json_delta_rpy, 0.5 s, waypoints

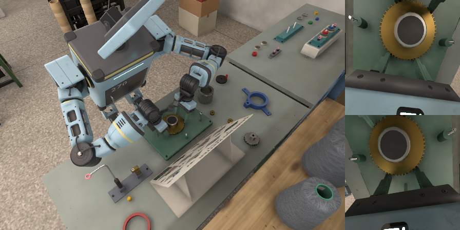R 410 -17 885, 0 25 -97, 100 -1 0, 62. L 411 111 886, 0 -25 -97, -100 2 0, 63. Base. Camera 911 -336 1750, -49 38 -78, 66 75 -4

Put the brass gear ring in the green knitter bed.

{"right": {"position": {"x": -1.9, "y": -8.6, "z": 0.9}, "rotation": {"roll": 2.0, "pitch": -0.3, "yaw": 0.5}, "grip": 0.54}, "left": {"position": {"x": -1.4, "y": 9.6, "z": 2.0}, "rotation": {"roll": -2.1, "pitch": 0.2, "yaw": -0.2}, "grip": 0.55}, "base": {"forward": -0.1, "left": -0.1, "turn_left": 0.0}}
